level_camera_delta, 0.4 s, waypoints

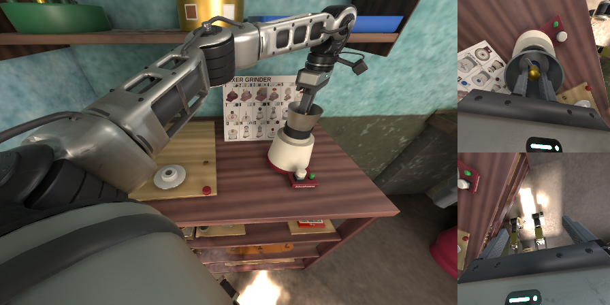R 332 177 72, 0 100 0, 75 0 -66, 110. L 233 219 440, 1 100 0, -68 1 -73, 23. Head 42 42. Camera 434, 0 66 75, 100 0 0

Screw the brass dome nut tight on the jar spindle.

R500500500500501500500 L500505499500573501496 E499500
